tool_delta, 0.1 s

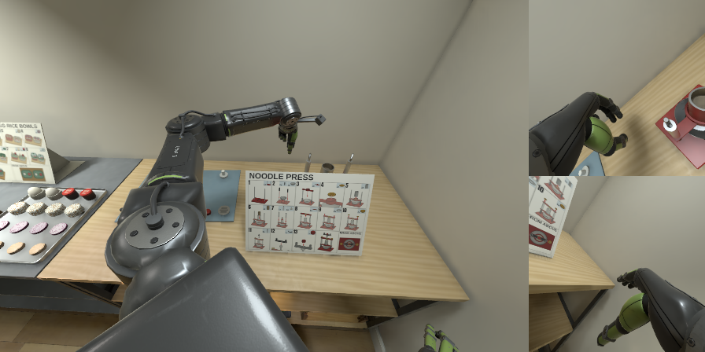R 355 577 27, 46 81 36, 64 -58 50, 96, tips 15 -12 123, 21 106 124, 4 106 125, -13 107 122, -28 104 102. L 109 415 625, 1 100 -1, -19 -1 -98, 29, tips 15 -25 124, 24 -69 125, 6 -69 125, -10 -40 66, -22 -39 59. Base. Head 51 43. Camera 648, 0 68 74, 100 0 0

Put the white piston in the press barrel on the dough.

R500500500500500500500t500500500i500500500r500500500 L453498520500499493501t500501500i500499500m500500500r500500500l500500500 B500500500 E499500
